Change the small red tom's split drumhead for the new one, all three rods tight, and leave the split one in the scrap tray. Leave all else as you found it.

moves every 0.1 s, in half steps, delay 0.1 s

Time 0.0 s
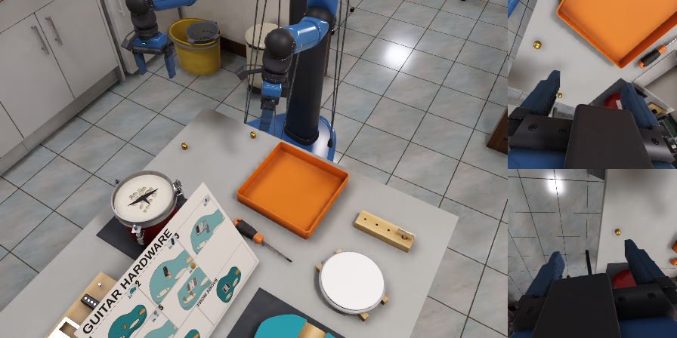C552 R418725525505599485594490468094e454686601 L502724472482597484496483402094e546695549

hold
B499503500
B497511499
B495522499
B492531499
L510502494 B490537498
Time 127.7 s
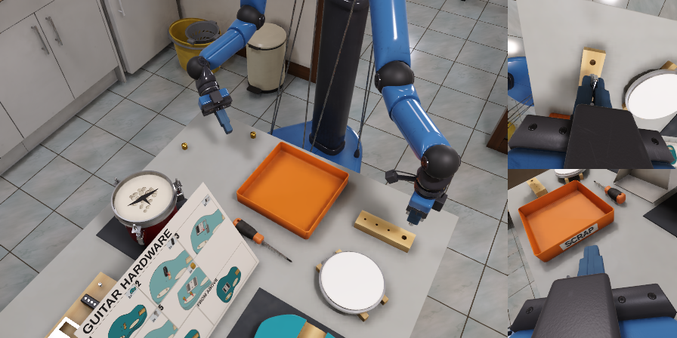C552 R475749483542545421412500453000e492722598 L597747400500600500446501416008e589696479

hold
L498536501
L497584502
L497578502498498501500
L498534501
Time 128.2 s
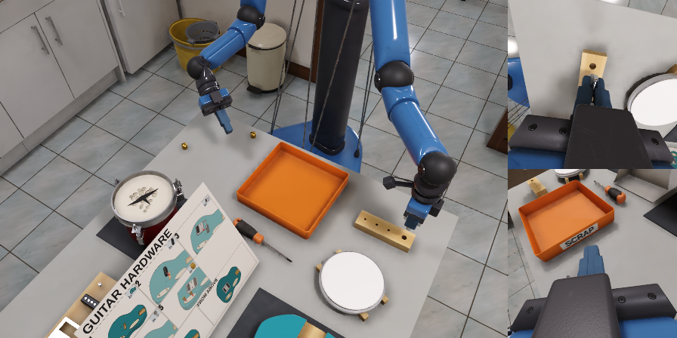C552 R475749483542545421412500453000e492722598 L597759400500600500447501415008e589697479

hold
L500498500
hold
hold
L500510500
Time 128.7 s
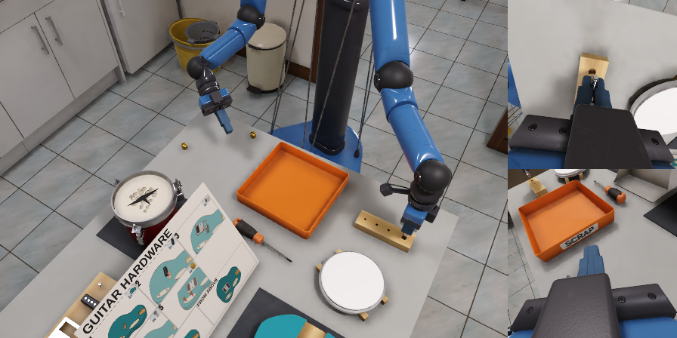C552 R475749483542545421412500453000e492722598 L597760400500600500447500415008e589697480

L502524499501502502500
L502526499
L502522499500500500500
L501512502
hold
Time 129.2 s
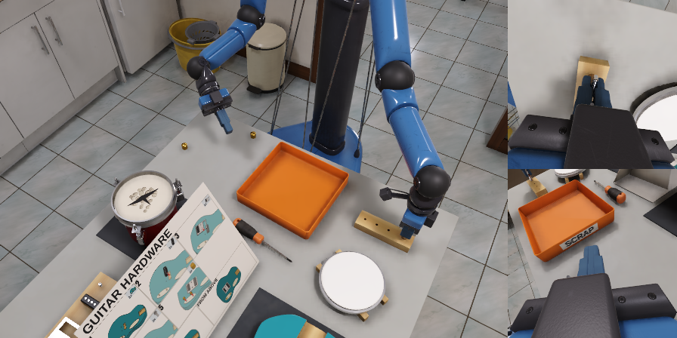C552 R475749483542545421412500453000e492722598 L597766400500600500446500416008e589696479

hold
hold
L500500500
L501500502
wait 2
L498512501
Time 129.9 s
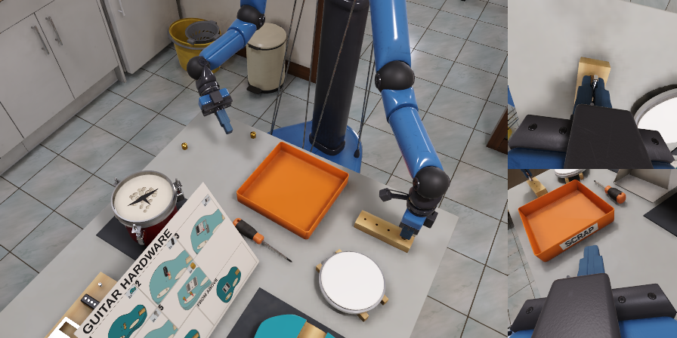C552 R475749483542545421412500453000e492722598 L597766400500600500446500416008e589696479

L498524501500500500526
L500518500
hold
hold
hold
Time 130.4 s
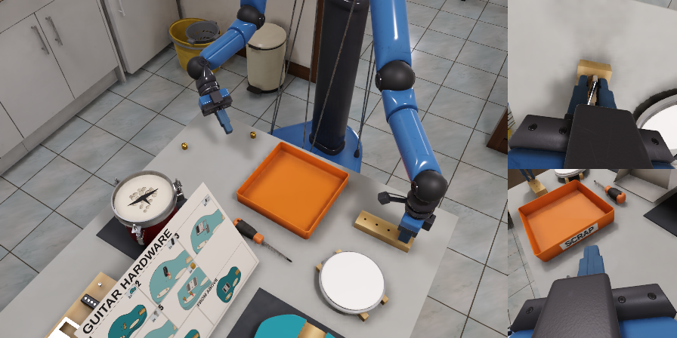C552 R475749483542545421412500453000e492722598 L597769400500600500446500416032e590696478

hold
L500494500
L500466500
L500436500
L501418502
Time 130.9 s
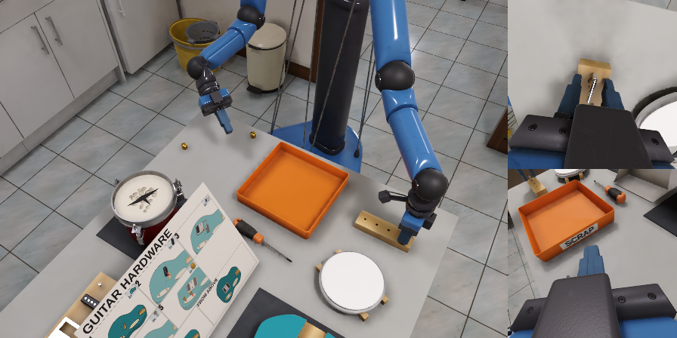C552 R475750483542545421412500453000e492722598 L597762400500600500446500416034e589697479

L499418503
L501446502
L500482500
hold
hold
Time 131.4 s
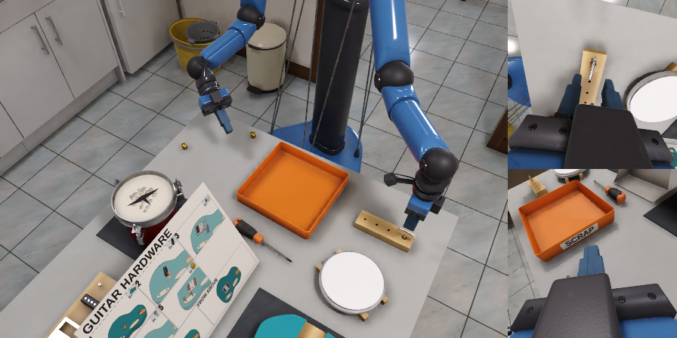C552 R475749483542545421412500453000e492722598 L597751400500600500446500416034e589697479

hold
B504501504
B510502510
B517502517
B523503522
